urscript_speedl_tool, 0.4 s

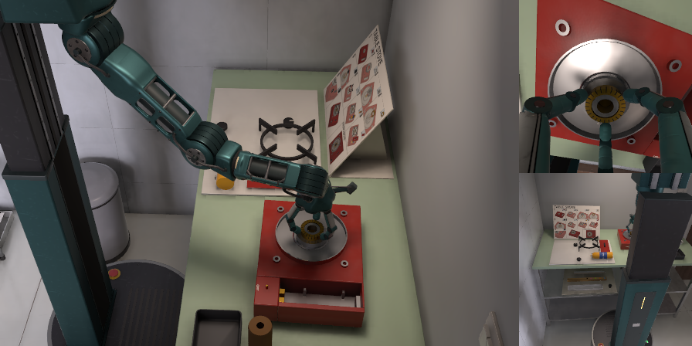R 141 1258 1089, 0 100 0, -30 0 -95, 59, tips 0 -37 152, 32 19 152, -33 19 152. Base. Camera 1370, 0 70 71, 100 -1 0

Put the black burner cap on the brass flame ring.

speedl(in_tool([-0.001, 0.000, -0.041, 0.00, 0.00, 0.00]), a=5)
rq_move(136)
set_thumb([0.000, -0.009, 0.000])
set_index([0.010, 0.006, 0.000])
set_middle([-0.008, 0.006, 0.000])
set_base([0.000, 0.000, 0.000])
